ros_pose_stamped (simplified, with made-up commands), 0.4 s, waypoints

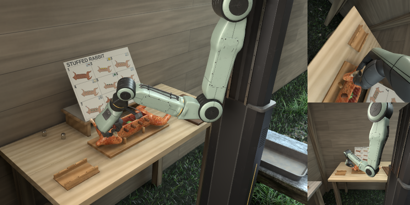R 371 -309 136, -51 -37 -77, 86 -27 -44, 9, tips 19 35 148, 21 74 150, 8 52 83, -14 49 73. Base. Camera 1033 629 839, -62 -65 -44, -74 67 4
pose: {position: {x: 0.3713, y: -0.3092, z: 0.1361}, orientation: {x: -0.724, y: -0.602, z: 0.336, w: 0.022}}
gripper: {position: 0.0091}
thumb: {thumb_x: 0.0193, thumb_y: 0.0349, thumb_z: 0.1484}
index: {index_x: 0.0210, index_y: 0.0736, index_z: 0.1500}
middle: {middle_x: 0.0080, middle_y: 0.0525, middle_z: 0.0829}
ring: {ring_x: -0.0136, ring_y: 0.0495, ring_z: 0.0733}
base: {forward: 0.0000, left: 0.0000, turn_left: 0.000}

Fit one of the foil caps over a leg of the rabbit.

pose: {position: {x: 0.3664, y: -0.3105, z: 0.1200}, orientation: {x: -0.723, y: -0.603, z: 0.336, w: 0.021}}
gripper: {position: 0.0000}
thumb: {thumb_x: 0.0201, thumb_y: 0.0397, thumb_z: 0.1476}
index: {index_x: 0.0210, index_y: 0.0706, index_z: 0.1500}
middle: {middle_x: 0.0079, middle_y: 0.0524, middle_z: 0.0827}
ring: {ring_x: -0.0136, ring_y: 0.0490, ring_z: 0.0740}
base: {forward: 0.0002, left: 0.0000, turn_left: 0.000}
